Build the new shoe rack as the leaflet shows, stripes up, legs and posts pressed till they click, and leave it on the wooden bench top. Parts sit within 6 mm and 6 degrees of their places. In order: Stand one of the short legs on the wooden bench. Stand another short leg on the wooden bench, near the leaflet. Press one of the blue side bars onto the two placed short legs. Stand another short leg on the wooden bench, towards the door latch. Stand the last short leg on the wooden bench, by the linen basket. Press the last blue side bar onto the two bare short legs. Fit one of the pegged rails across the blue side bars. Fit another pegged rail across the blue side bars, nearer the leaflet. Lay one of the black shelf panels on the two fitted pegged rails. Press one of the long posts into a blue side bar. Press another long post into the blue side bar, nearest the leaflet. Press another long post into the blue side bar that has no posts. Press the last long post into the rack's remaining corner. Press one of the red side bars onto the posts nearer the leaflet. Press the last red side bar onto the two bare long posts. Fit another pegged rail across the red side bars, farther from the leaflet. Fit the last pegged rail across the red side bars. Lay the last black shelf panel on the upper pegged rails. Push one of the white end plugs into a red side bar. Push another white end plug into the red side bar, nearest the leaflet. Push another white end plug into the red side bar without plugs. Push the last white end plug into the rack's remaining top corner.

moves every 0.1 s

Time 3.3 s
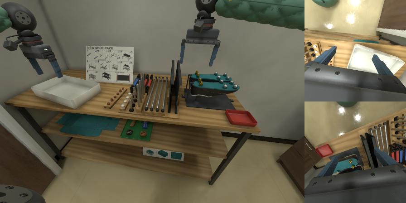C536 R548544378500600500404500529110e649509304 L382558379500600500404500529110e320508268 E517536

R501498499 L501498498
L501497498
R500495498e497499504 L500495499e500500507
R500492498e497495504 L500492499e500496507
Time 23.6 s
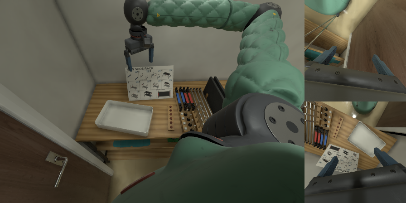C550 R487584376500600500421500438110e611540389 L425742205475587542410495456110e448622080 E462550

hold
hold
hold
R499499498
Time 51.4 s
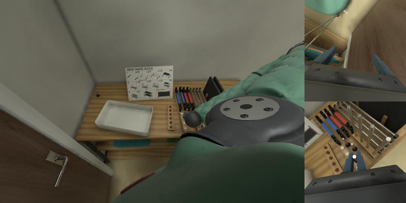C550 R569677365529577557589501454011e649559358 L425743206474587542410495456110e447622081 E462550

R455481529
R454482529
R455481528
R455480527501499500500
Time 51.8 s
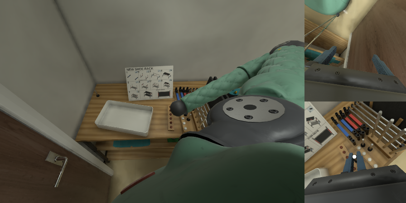C550 R549669377529577557589499455011e640565366 L425743205475587542410495456110e447622080 E462550

R455480527e472509525
R455481527500499500500e470506526
R455481527e470505525
R455481527e468506524
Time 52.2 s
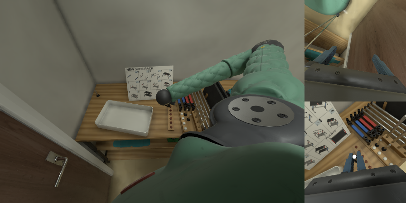C550 R530661390529577557590499456011e627569378 L425742205475587542410495456110e447622080 E462550

R456480527501499501500e468503522
R456480527e467503521
R456480527
R456480526500499500500
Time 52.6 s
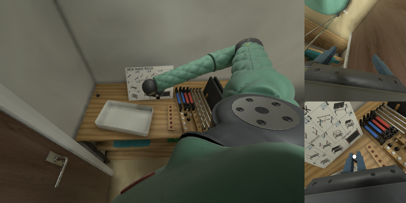C550 R510653402528577558590500456011e612571387 L425742205475587542410495456110e448622080 E462550

R456480526
R456481526
R456481527501499500500e461499517
R455480527e461495517
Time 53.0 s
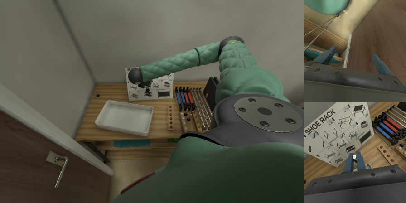C550 R491646415527577558590500457011e596571395 L425743205475587542410495456110e448622080 E462550

R456480526
R456480526500499500500
R455479527
R457481526
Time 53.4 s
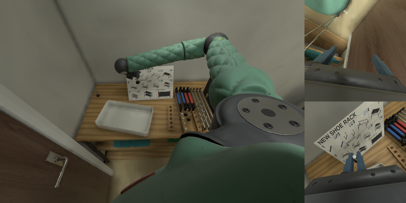C550 R472638427527577558591499458011e580570400 L426743205475587542410495456110e449622079 E462550

R456480527501499501500e457493510
R456480527
R457480526
R456480527500499500500
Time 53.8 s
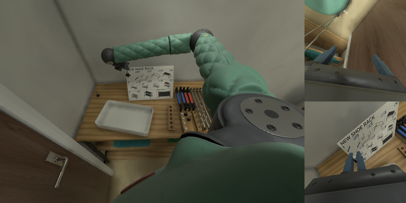C550 R452629440526577558591500459011e562567404 L426742205475587542410495456110e449622079 E462550

R457481526
R457481526501499500500
R462488523e458494501
R471500517
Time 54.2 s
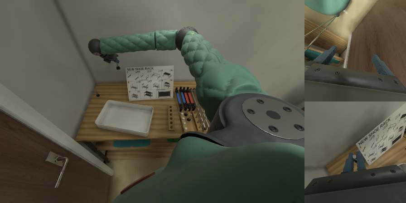C550 R434623451526577558591499460011e544565405 L426742205475587542410495456110e450622079 E462550

R481515511
R491530506
R498544503
R501552500
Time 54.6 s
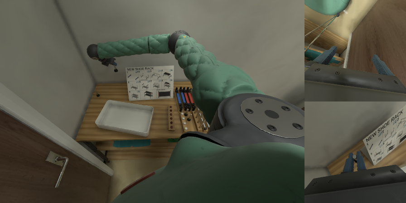C550 R428636455526577559592500460011e537570404 L426742205475587542410495456110e450622079 E462550

R501555499
R501553499e490525494
R501555499e488525493
R501554499e487527492
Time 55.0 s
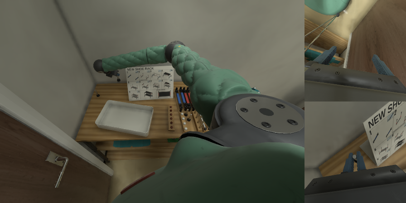C550 R428661455526577559592500460011e533582402 L426743204475587542410495456110e450622079 E462550

R501555498e486528491
R501553499e485527491
R500551499500499501500e484527490
R501547499e485525490
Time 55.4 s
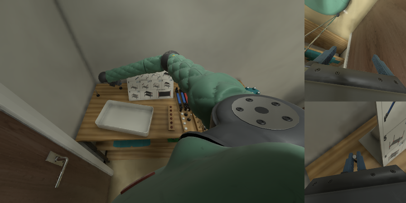C550 R428685455526577559592500460011e528593398 L426743205475587542410495456110e450622079 E462550

R501534499
R501523499
R501509499
hold
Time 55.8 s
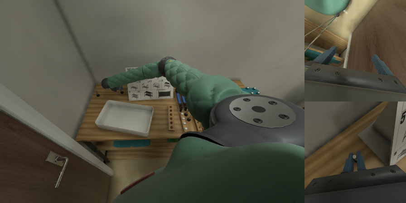C550 R428696454525577559592500460011e525599395 L426742204475587542410495456110e450622079 E462550

hold
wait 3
R501498500
hold
R502498500
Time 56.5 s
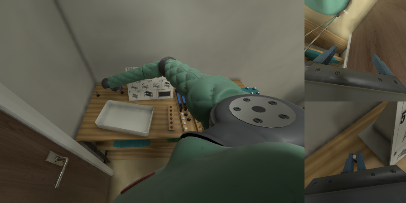C550 R428696455525577559592500460011e525599396 L426743205475587542410495456110e450622079 E462550

hold
hold
hold
R501502499
R501505499
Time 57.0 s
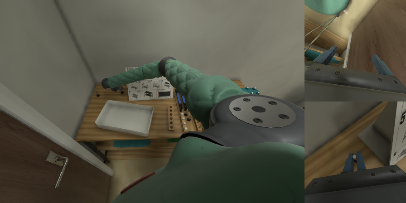C550 R428697455525577559592500460011e525599396 L426743205475587542410495456110e450622079 E462550

R501505500
R500505500
R501505499
R501504499
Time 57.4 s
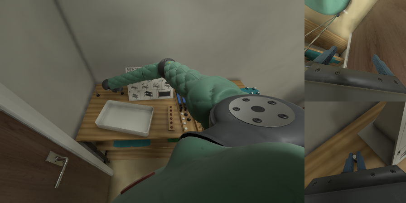C550 R428700455525577559592500461011e524601395 L426743205475587542410495456110e450622079 E462550

hold
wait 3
R502499500
R502500499
R502500499
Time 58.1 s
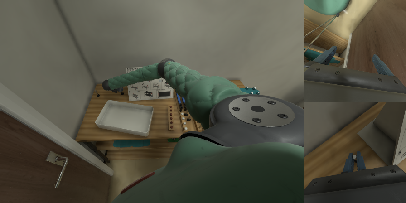C550 R428700455525577559592500460011e524601395 L426743205475587542410495456110e450622079 E462550

hold
hold
R502500500499500499515
hold
hold
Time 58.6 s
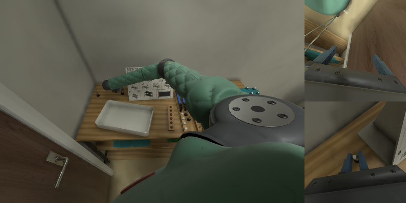C550 R429701455526577559592499461026e524601395 L426743205475587542410495456110e450622079 E462550

hold
R501498499
hold
hold
hold
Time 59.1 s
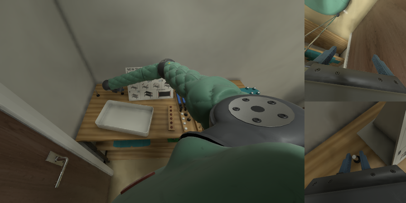C550 R429701455526577558592499461026e524601395 L426742205475587542410495456110e450622079 E462550

R501488500
R501476500
R501461500
R500452499500500501503e509478509
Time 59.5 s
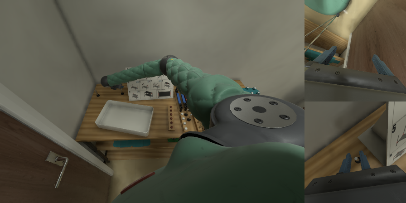C550 R429689455525577559592500461026e527597396 L426743204475587542410495456110e450622079 E462550

R501445499e510474510
R501443499e508473509
R501443500e506474508
R501444500
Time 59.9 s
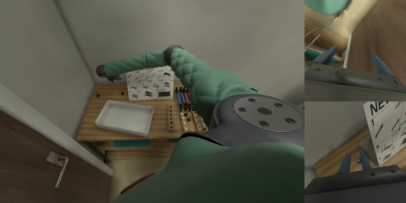C550 R428665455525577559592500461029e533585401 L426743205475587542410495456110e450622079 E462550

R503444499
R507445498499500500500
R517450496497499500500
R528456495495498501500e532478505
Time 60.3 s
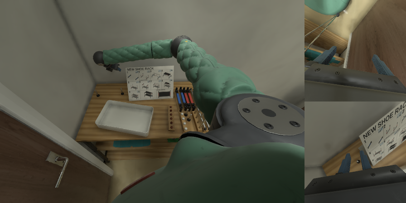C550 R434642454524579557592499462029e541575404 L426743204475587542410495456110e450622079 E462550

R540471493492497501500e542482503
R549483491490496502500
R553496491490496502500
R555505490489496502500
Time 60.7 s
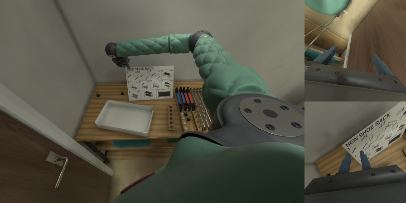C550 R454636450518587546595497468029e564569404 L426742205475587542410495456110e449622079 E462550

R553511489489495502500
R553512489489495502500
R552512489489496501500
R553511489489496501500e548495485
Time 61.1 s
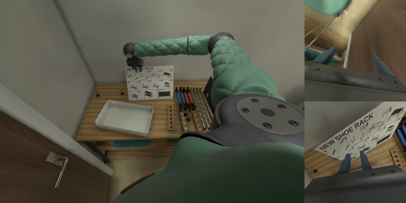C550 R477642446513594532597495475029e587569398 L426742205475587542410495456110e449622079 E462550

R552511488489495502500e547494483
R553511488489495502500e546495481
R554511488489496502500
R552510489489496502500
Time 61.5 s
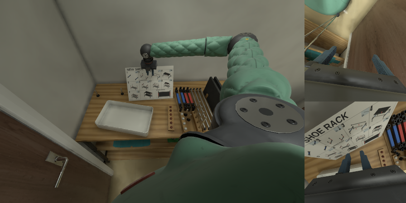C550 R500648441508598517598495483029e608566390 L425743205475587542410495456110e448622079 E462550

R552511488489495502500
R552510489490495502500
R553510489490496502500
R552510488489496502500
